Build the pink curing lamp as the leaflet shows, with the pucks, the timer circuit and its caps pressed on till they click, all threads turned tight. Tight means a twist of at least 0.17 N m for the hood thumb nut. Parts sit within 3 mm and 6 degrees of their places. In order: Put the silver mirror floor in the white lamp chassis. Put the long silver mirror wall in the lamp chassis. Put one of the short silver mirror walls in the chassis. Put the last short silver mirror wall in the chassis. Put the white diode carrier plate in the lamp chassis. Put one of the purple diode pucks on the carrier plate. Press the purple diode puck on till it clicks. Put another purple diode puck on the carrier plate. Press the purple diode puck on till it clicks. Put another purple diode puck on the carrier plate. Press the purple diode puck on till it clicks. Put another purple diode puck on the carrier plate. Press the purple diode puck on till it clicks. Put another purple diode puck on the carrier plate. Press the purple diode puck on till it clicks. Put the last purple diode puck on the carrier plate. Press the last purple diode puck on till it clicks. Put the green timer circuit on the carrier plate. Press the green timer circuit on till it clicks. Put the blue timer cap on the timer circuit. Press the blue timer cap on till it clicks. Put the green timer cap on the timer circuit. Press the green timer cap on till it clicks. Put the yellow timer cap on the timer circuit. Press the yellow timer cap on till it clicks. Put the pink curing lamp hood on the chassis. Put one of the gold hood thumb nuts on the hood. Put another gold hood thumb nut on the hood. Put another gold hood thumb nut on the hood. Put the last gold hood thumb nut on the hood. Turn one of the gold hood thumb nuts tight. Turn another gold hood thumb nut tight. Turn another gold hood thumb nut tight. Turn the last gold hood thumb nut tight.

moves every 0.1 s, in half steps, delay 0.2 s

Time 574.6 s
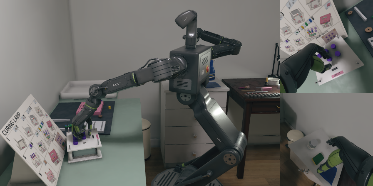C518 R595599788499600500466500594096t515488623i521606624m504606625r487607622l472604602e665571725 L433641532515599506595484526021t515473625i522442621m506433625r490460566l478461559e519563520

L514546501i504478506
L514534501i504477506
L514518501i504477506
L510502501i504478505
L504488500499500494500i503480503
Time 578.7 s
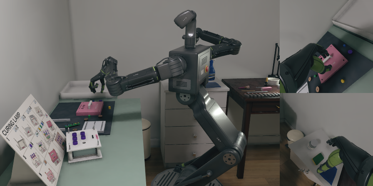C518 R595599788500600500466500594096t515488623i521606624m504606625r487607622l472604602e665571725 L429631678500600500597500477033t515477625i524429625m506429625r490460566l478461559e465599600

L497552556
L496556526502502500500
L497544506
L498526496
hold
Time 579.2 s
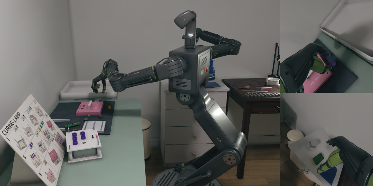C518 R595599788500600500466500594096t515488623i521606624m504606625r487607622l472604602e665572725 L428642696501600500596499472033t515477625i524429625m506429625r490460566l478461559e469603612

hold
L500498498
hold
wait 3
L503498494
hold
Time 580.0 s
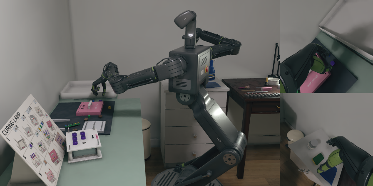C518 R595599788500600500466500594096t515488623i521606624m504606625r487607622l472604602e665572725 L428644695501600501596500472033t515477625i524429625m506429625r490460566l478461559e469604612

hold
hold
L500518496500498500500
L499538494
L498540496500498500500
